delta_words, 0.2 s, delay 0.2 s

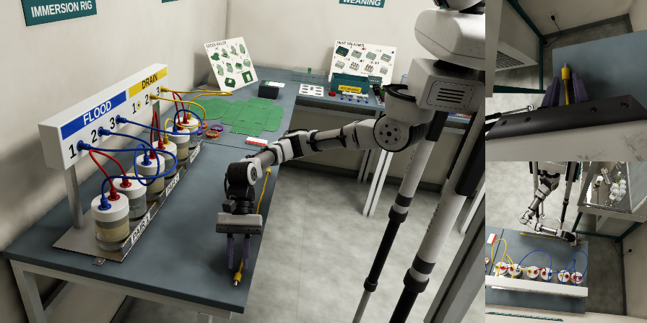R 40 636 638, 2 74 -67, -99 10 9, 25. Camera 668, 4 48 88, 100 -8 0

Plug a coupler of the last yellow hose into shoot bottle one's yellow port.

R down 12 near 12 tipaway 0
